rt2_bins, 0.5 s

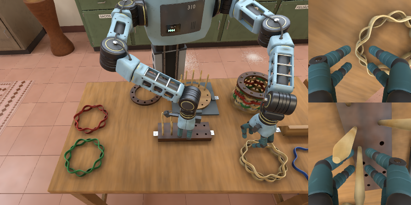R 512 -86 55, 0 0 -100, -91 41 0, 19, tips 19 -17 131, 19 18 131, -19 17 131, -19 -17 131. L 612 165 77, 0 0 -100, 95 32 0, 31, tips 19 24 131, 19 -23 131, -19 -23 131, -19 23 131. Base. Camera 894 -263 742, -64 9 -76, 20 98 -5

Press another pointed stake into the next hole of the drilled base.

0 128 128 128 128 128 128 237 128 133 128 128 124 128 128 123 128 128 132 128 128 128 128 128 128 128 183 128 128 128 128 128 128 128 128 128 128 128 128 128 128 128
